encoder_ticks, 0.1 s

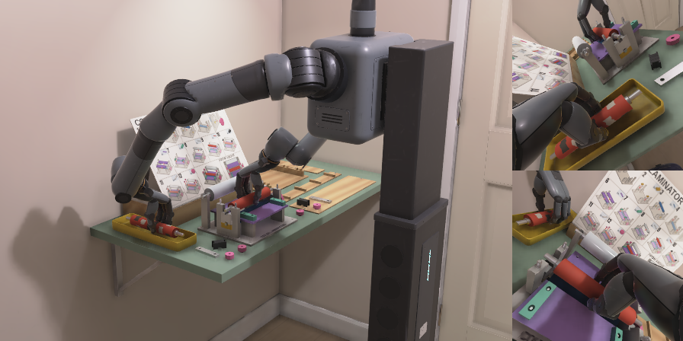R joints 42 42 -93 117 2 -78 104, 418 -16 85, 0 1 -100, 100 0 0, 25, tips 17 25 123, 25 67 124, 6 67 124, -14 67 121. L joints 68 45 -126 53 3 48 53, 572 221 36, 1 0 -100, 2 100 0, 26, tips 17 -26 124, 25 -68 124, 6 -68 124, -14 -68 121. Torso joints 759. Base. Camera -740 1518 799, 56 -77 -31, -80 -59 0
2531,2522,990,3381,2074,1157,3226,25,17,25,123,25,67,124,6,67,124,-14,67,121,2822,2559,612,2649,2087,2594,2646,26,17,-26,124,25,-68,124,6,-68,124,-14,-68,121,759,0,0,2048

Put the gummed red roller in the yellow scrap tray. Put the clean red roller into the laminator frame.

2526,2516,987,3370,2067,1163,3229,10,20,56,112,24,50,119,6,59,121,-14,62,119,2806,2546,616,2625,2093,2598,2636,11,20,-58,112,24,-51,118,6,-58,121,-14,-64,120,760,0,0,2048
